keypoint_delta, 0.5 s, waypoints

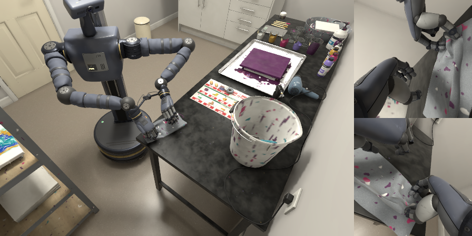R -141 883 656, 9 100 3, 75 -5 -66, 31, tips 15 22 123, 24 68 125, 6 68 125, -10 41 65, -21 39 60. L -21 829 713, 52 75 -41, 17 37 91, 36, tips 15 -21 124, 21 -72 125, 4 -72 125, -12 -73 122, -27 -75 109. Camera 898, 0 75 66, 100 0 0

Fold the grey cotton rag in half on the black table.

R499502500523499481476502521t501522496i499489497m499489497r500500495l501500495 L500500500t500500500i500499500r500500500l500500500
